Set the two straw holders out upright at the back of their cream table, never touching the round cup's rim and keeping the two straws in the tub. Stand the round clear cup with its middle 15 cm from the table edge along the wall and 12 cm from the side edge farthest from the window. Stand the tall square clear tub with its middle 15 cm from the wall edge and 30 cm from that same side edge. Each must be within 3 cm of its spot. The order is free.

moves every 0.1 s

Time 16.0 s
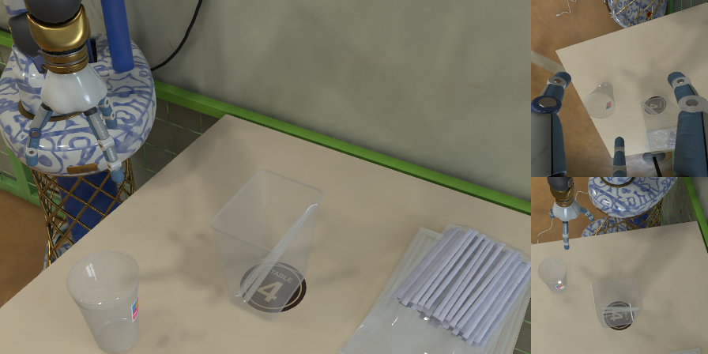C539 R430640440501600500597500525142t500418647i571541647m429541647e396552511

hold
R504501500499499499500t500506500i495497500m505497500
R510502501499499498500t500512500i490494500m510494500
R519503503498497497500t500511500i490494500m510494500
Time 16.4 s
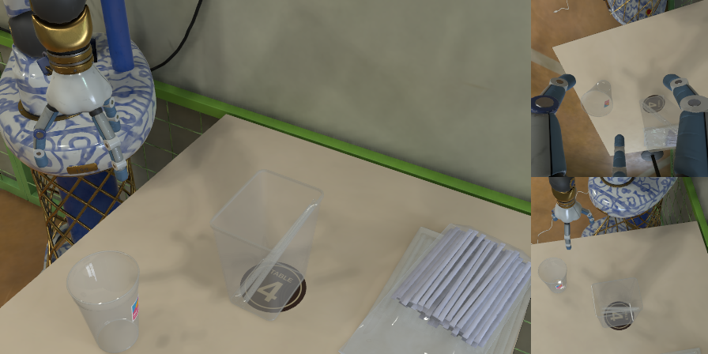C539 R433641440502600498596498527130t500427647i563536647m437536647e397552511

R529505504496496495500t500509499i491495499m509495499
R537507504495495494500t500506500i491495500m509495500
R543509505494494493500t500505500i490495500m510495500
R546510505494493492500t500506500i490494500m510494500
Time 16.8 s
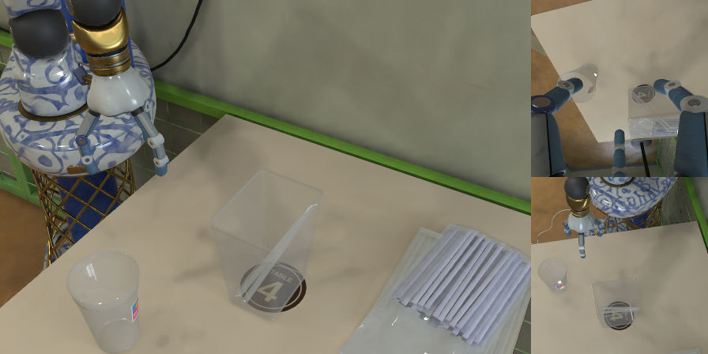C539 R450644442512599491593492535107t500435647i552530647m448530647e399553511

R547510506494493491500t500507500i490494500m510494500
R547509506493493491500t500508500i490494500m510494500
R546509505493494491500t500508500i490494500m510494500
R543509505494494492500t500508500i490494500m510494500
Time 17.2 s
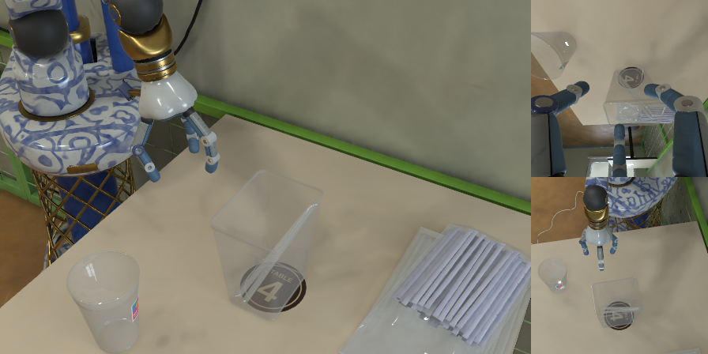C539 R471648444524596484588485545082t500445647i540523647m460523647e403554509

R537507504495494493500t500508500i490494500m510494500
R528505503496496495500t500508500i489494500m511494500
R519503502497498496500t500510500i489494500m511494500
R511502501498499497500t500512500i495497500m505497500
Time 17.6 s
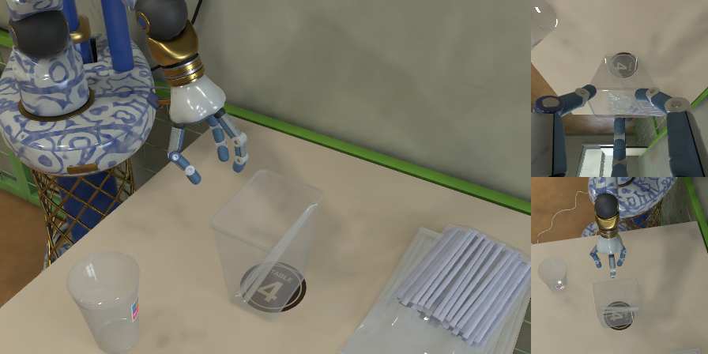C539 R482651445531593481585482550056t500456647i528516647m472516647e407556507

Rt500512500i495497500m505497500
Rt500512500
Rt500502499i496498499m504498499
Rt500505498i491494497m510494497
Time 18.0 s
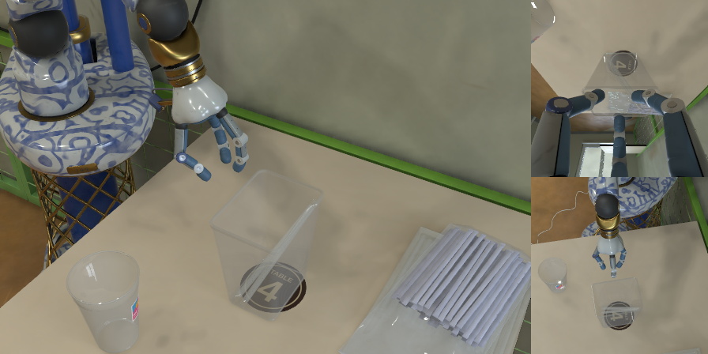C539 R482651445532593480584481550043t500467646i524514646m476514646e407556507

Rt500505500i499500500m501500500
Rt500505500i496498499m504498499
Rt500508498i492496497m507496497
R500500500t500501501i503502501m497502501
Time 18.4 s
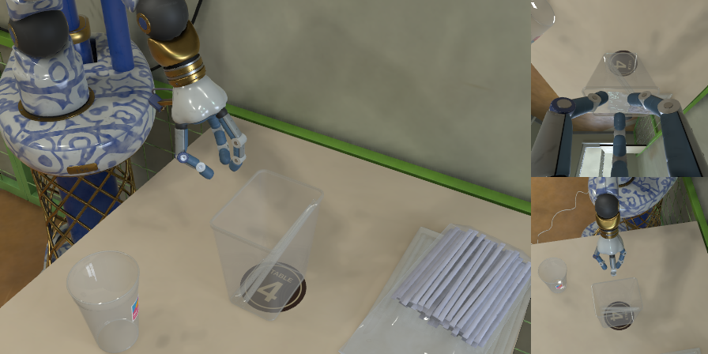C539 R482651445532593480584481550027t500475645i517510644m483510644e407556507

R501503500t500499501
R503509499m493504502
R506516498
R508521497
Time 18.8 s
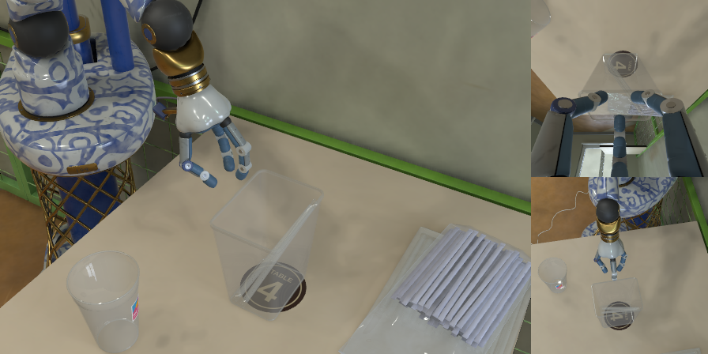C539 R484656445532593481584481550039t500472647i524514647m476514646e409557505

R508523497i501500500
R506523497i499499500
R504522498t500505500i496497500m504497500
R503522498
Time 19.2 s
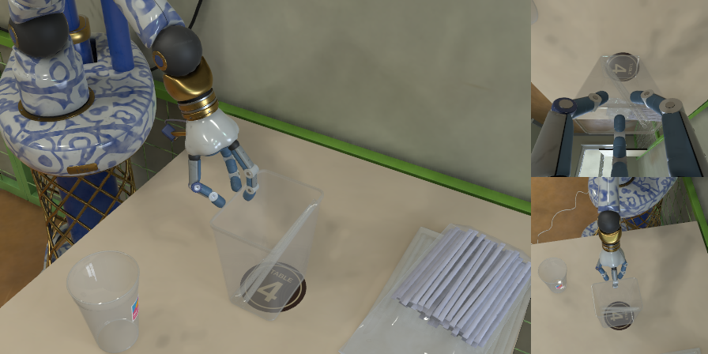C539 R487665444532593481584481550035t500475647i522513647m478513646e414561500

R502519498t500505500i495497500
R502514499t500505500i495497500m504498500
R501508500t500505500i495497500m504498500
Rt500505500i495497500m504498500
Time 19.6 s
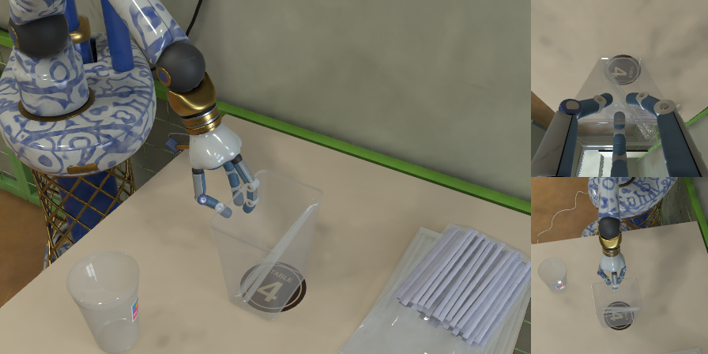C539 R487671443532593480584481550023t500481647i516509647m482510646e416563497

Rt500505500i495497500m504498500
Rt500505500i495497500m504498500
Rt500505500i495497500m504498500
Rt500505500i494497499m504497500
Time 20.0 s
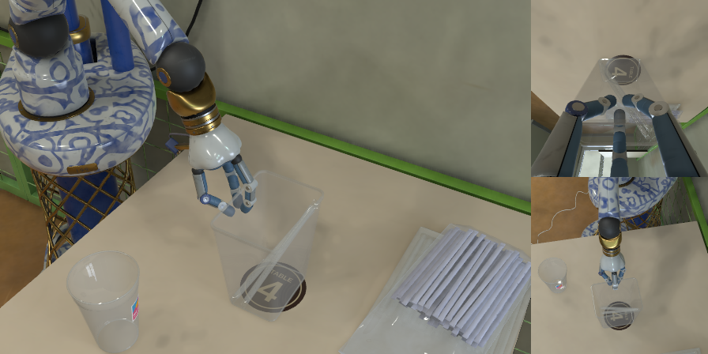C539 R487671443532593480584481550012t500487647i511506647m486508647e416563497

Rt500505500i494497499m504497500
Rt500505500i494497499m504497500
Rt500505500i495498500m505498500
Rt500505500i496498500m501500500
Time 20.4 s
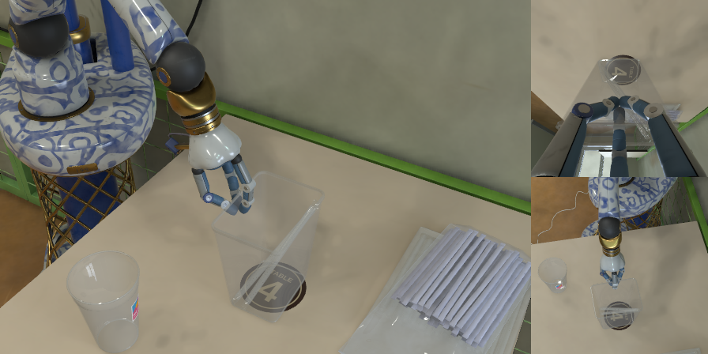C539 R487671443532593480584481550003t500492647i507504648m489506648e416563497

Rt500503498i495497497m506497497
Rt500508495i489494492m512493492
Rt500512492i483491487m518490488
R500495500
R500487500t500512493i483491489
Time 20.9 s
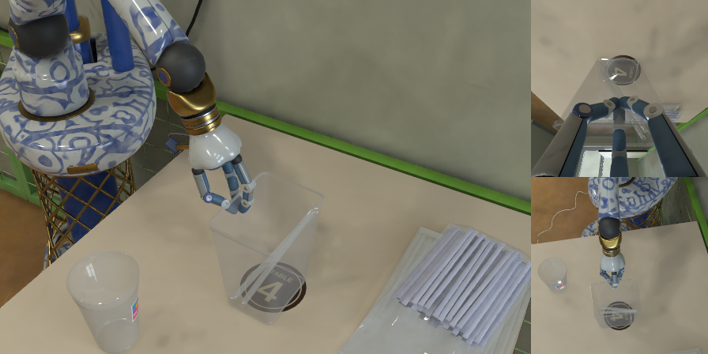C539 R487670443532593481584481550000t500494646i506503646m490506647e416563497

R500482500
R500482500m517490489
R500487500
hold
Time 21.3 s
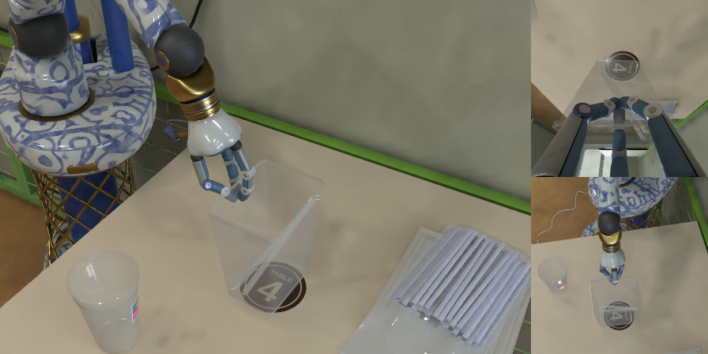C539 R487664443532593481584481550000t500494646i506503646m490505646e414561499

R500498500
hold
hold
R501499504
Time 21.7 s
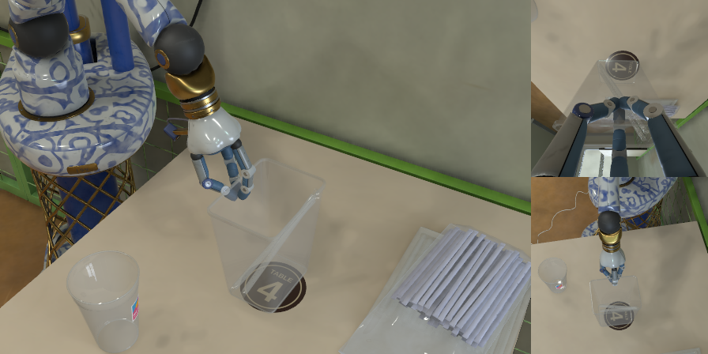C539 R487663443532593481584481550000t500494646i506503646m490505646e414561500

R502499511
R505499521
R508500530
R510500538
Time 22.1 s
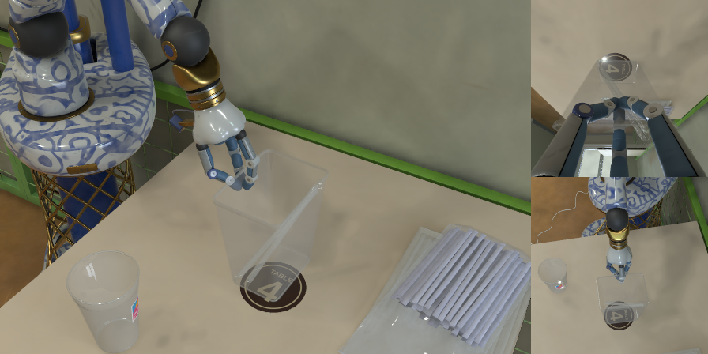C539 R489663452532593481584481550000t500494646i506503646m490505646e415559504

R511499545
R512499548
R512499549
R513499548
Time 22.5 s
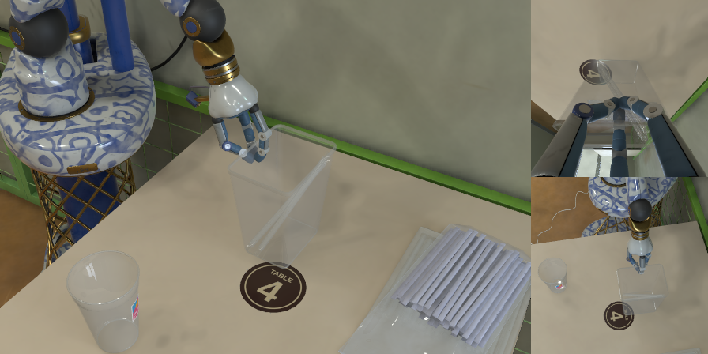C539 R495663472532593480584481550000t500494646i506503646m490505646e416556514

R513500549
R512500549e505498523
R512499549e505498523
R513499548
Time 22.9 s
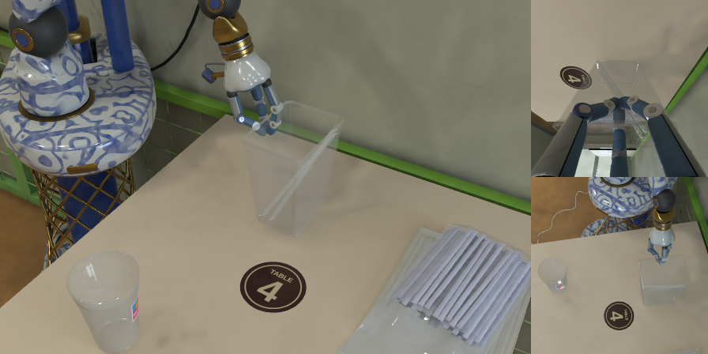C539 R500663493532593481584481550000t500494646i506503646m490505646e417555523

R512501547500499500500
R511502543
R509503537
R507506526500500499500
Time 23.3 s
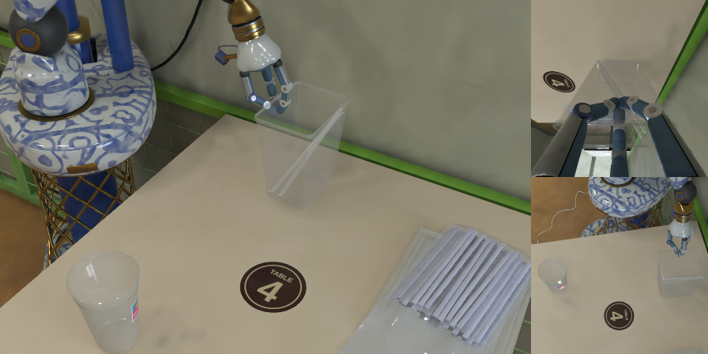C539 R505664512532593481584482551000t500494646i506503646m490505646e420556530

R505511516
R502514507
R500513502
R500508501
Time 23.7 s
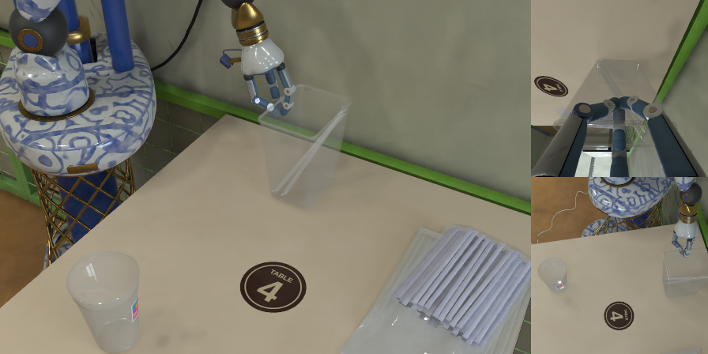C539 R506670516532593481584481551000t500494646i506503646m490505646e424558532

R500504500
hold
hold
R499499500
